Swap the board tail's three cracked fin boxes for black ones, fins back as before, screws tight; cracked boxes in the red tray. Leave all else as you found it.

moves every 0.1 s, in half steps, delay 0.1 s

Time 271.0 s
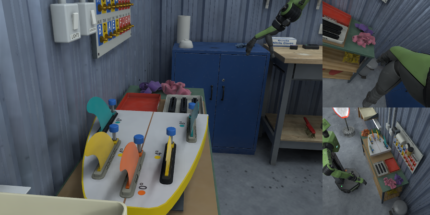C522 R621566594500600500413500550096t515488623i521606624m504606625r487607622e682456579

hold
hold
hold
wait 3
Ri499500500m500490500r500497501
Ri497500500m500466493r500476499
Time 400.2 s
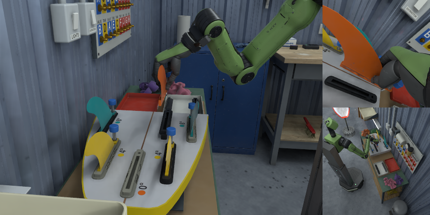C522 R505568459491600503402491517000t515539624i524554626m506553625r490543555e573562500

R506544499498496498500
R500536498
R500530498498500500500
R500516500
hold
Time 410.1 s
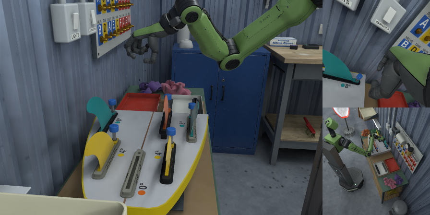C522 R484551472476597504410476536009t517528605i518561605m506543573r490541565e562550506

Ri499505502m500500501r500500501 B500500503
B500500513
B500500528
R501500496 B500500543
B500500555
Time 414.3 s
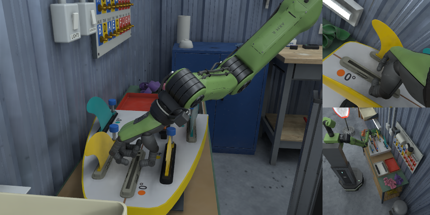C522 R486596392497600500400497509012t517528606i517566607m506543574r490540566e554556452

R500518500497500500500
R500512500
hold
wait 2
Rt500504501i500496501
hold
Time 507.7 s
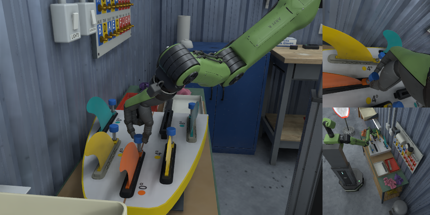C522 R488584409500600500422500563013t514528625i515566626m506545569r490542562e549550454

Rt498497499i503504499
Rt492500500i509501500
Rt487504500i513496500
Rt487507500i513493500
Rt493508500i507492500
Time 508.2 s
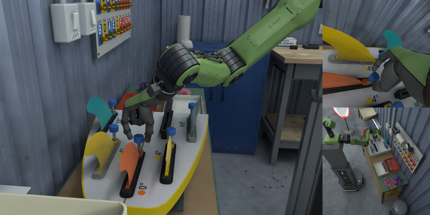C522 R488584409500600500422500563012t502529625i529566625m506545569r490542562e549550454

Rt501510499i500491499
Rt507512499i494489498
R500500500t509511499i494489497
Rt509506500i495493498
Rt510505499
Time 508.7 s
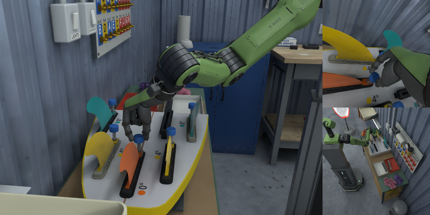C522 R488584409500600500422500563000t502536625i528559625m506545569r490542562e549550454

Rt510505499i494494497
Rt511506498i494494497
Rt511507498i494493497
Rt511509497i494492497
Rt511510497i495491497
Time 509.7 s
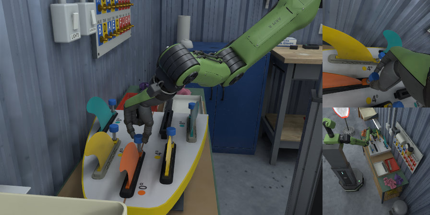C522 R488584409500600500422500563013t514528625i515566625m506545569r490542562e549550454

Rt495498500i506502500
Rt488502500i511498500
Rt485506500i513494500
Rt490508499i510492499
Rt498509499i503492499
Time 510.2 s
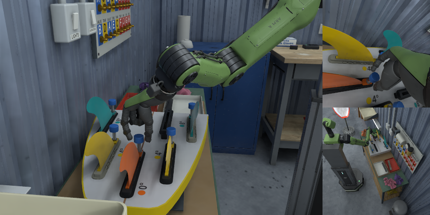C522 R488584409500600500422500563012t501529625i529565625m506545569r490542562e549550454

Rt505511499i496490498
Rt509511499i494489498
Rt510507500i495493499
Ri496493498
Rt510506499i495493497
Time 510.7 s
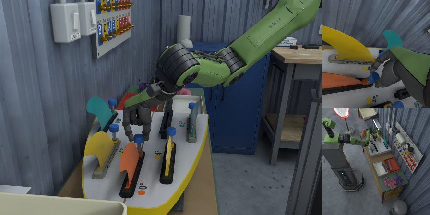C522 R488584409500600500422500563003t502535625i528559626m506545569r490542562e549550454

Rt510507498i494493497
Rt511507498i493493497
Rt512509497
Rt512510497i495492497
Ri495491497
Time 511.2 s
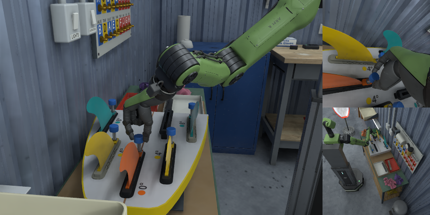C522 R488584409500600500422500563009t509530625i521563626m506545569r490542562e549550454

Rt509512497
Rt503500499i497502499
Rt502497499i499505500
Rt501496499i500505500
Rt497498500i504503500
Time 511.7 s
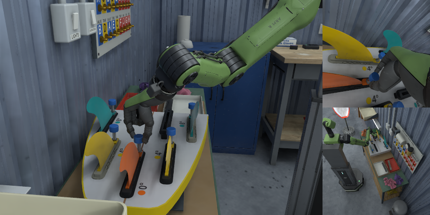C522 R488584409500600500422500563015t515527624i515567625m506545569r490542562e549550454

Rt490501500i510500500
Rt485505500i513495500
Rt487507500i512493500
Rt494508500i505493500
Rt503510500i498491499
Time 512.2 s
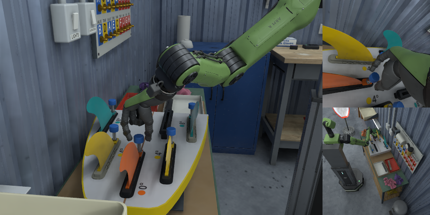C522 R488584409500600500422500563009t499530625i531564625m506545569r490542562e549550454

Rt509512499i494489497
Rt511508500
Ri496493498
Rt510506499i495493497
Rt510506498i494493497
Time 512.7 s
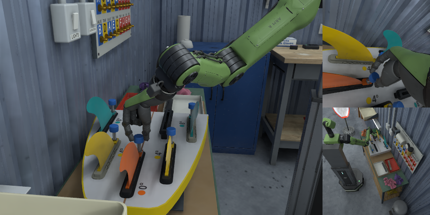C522 R488584409500600500422500563003t503535625i527560625m506545569r490542562e549550454

Rt511507498i494493497
Rt511508498i494493497
Rt512509497i495492497
Rt511510497i495491497
Rt510511497i496490497
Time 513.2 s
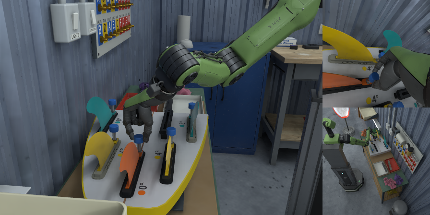C522 R488584410500600500422500563010t509530625i520564625m506545569r490542562e549550454

Rt505500500i497501500
Rt503498500i499504500
Rt502496500i500505500
Rt499497499i501504499
Rt493499500i507501500
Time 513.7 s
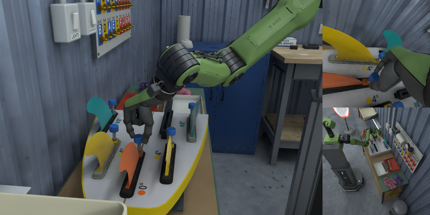C522 R488584409500600500422500563016t515526625i516568625m506545569r490542562e549550454

Rt487504500i512497500
Rt486507500i514493500
Rt491508500i508493500
Rt500509499i501492499
Rt507511499i495490498
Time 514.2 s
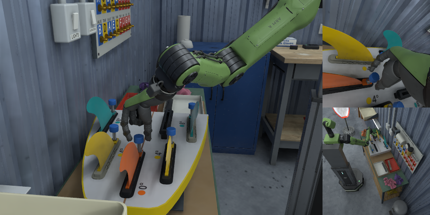C522 R488584409500600500422500563005t499533625i531561625m506545569r490542562e549550454

Rt509511498i494489497
Rt509507500i495493498
Rt509506500
Rt510506499i495494497
Rt511507498i494494497
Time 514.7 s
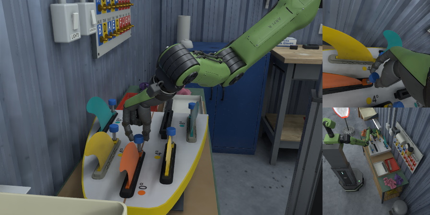C522 R488584409500600500422500563003t502534625i527560625m506545569r490542562e549550454

Rt512507497i494493497
Rt512509497i494492497
Rt511510497i495492497
Rt510511497i496491497
hold
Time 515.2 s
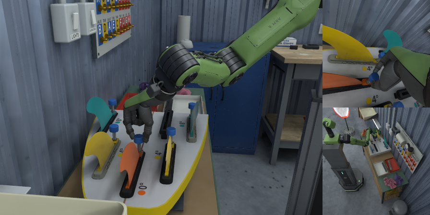C522 R488584410500600500422500563010t511529625i518564625m506545569r490542562e549550454

Rt503499499i497502500
Rt502496499i499505500
Rt501496500i500505500
Rt496498500i505503500
Rt489502500i510499500
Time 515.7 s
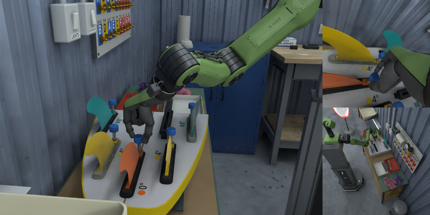C522 R488584409500600500422500563017t515525624i516569625m506545569r490542562e549550454

Rt485506500i513495500
Rt488508500i511493500
Rt496509500i504492500
Rt504510499i497490498
Rt509512499i494489497
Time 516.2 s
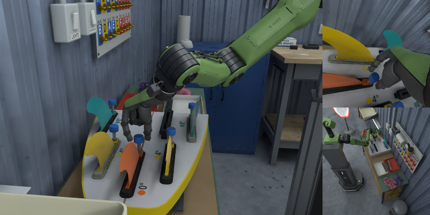C522 R488584409500600500422500563004t499534625i530561625m506545569r490542562e549550454

Rt510507500
Ri496493498
Rt510505499i495494498
Rt510505498i494493497
Rt511506498i494493497
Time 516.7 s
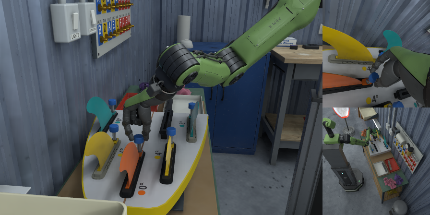C522 R488584409500600500422500563003t504535625i526561625m506545569r490542562e549550454

Rt511507498i494493497
Rt512509498i495492497
Rt511510497i495491497
Rt510511497
Rt504500500i497501500
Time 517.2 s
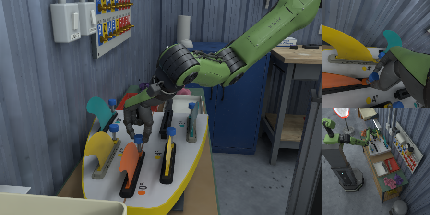C522 R488584409500600500422500563010t512530625i517564625m506545569r490542562e549550454

Rt502497500i498504500
Rt502496500i499505500
Rt499497499i503504499
Rt492500500i509501500
Rt486504500i513496500
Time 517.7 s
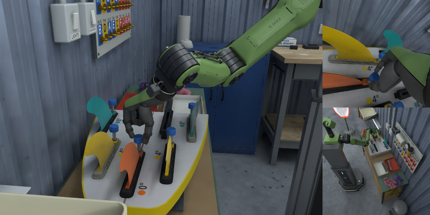C522 R488584409500600500422500563017t514525625i517569625m506545569r490542562e549550454

Rt486507500i513493500
Rt493508499i507492499
Rt501510499i499491499
Rt507511499i494489498
Rt509511499i494490498
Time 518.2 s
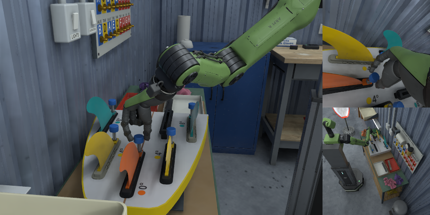C522 R488584409500600500422500563002t500535624i530559625m506545569r490542562e549550454

Rt510507500i496493498
Ri496494497
Rt510506499i495494497
Rt511506498i494494497
Rt511507497i493493497
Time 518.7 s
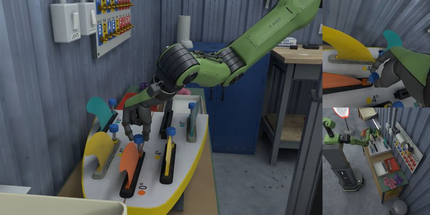C522 R488584409500600500422500563005t504533625i525561625m506545569r490542562e549550454

Rt512508497i494492497
Rt511510497i494491497
Rt510511497
hold
Rt502499500i498503500
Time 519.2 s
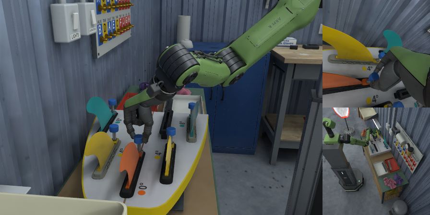C522 R488584410500600500422500563011t513529625i516564625m506545569r490542562e549550454

Rt502496500i499506500
Rt500496500i501505500
Rt495498499i506502500
Rt488503499i511498500
Rt485507500i513494500
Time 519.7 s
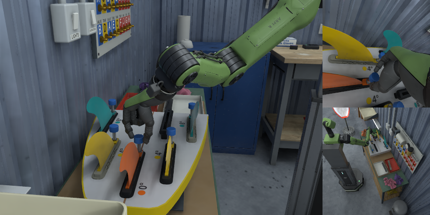C522 R488584409500600500422500563017t511525625i520569625m506545569r490542562e549550454

Rt490508500i510493500
Rt498509500i503492499
Rt505510499i496490498
Rt509511499i494489497
Rt510507500i495493498
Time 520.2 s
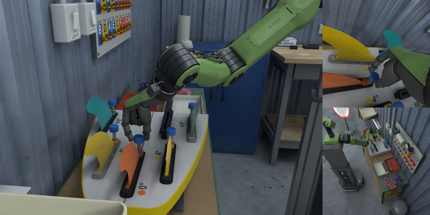C522 R488584409500600500422500563001t501536625i529559625m506545569r490542562e549550454

hold
Rt510506499i495494498
Rt510507498i494493497
Rt512507498i494493497
Rt512508497i494493497
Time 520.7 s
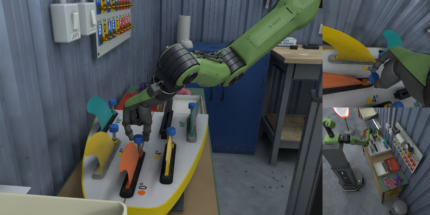C522 R488584409500600500422500563006t505533625i524561625m506545569r490542562e549550454

Rt512510497i495492497
Ri495491497
Rt509512497
Rt504500499i497502500
Rt502497499i499505500
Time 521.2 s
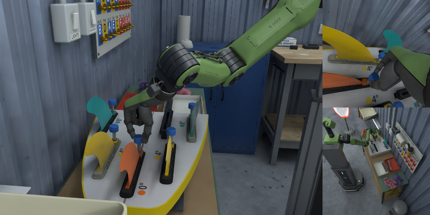C522 R488584410500600500422500563011t514529625i516564625m506545569r490542562e549550454

Rt501496499i500505500
Rt497498500i504503500
Rt490501500i509500500
Rt486505500i513495500
Rt487507500i512493500
